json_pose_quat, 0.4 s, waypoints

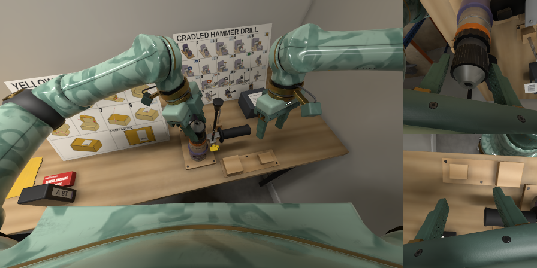R 346 -205 191, -21 -11 -97, -47 88 0, 65. L 348 7 196, -13 -35 -93, 93 -36 0, 57. Base. Camera 116 0 553, 51 -1 -86, -1 -100 0
{"right": {"position": [0.346, -0.205, 0.191], "rotation": [0.114, 0.241, -0.964, 0.028], "gripper": 0.065}, "left": {"position": [0.348, 0.007, 0.196], "rotation": [0.108, 0.810, 0.555, -0.156], "gripper": 0.057}, "base": [0.000, 0.000, 0.000]}

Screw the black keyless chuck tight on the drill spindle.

{"right": {"position": [0.347, -0.206, 0.191]}, "left": {"position": [0.351, 0.005, 0.195], "rotation": [0.164, 0.478, 0.858, -0.093]}}
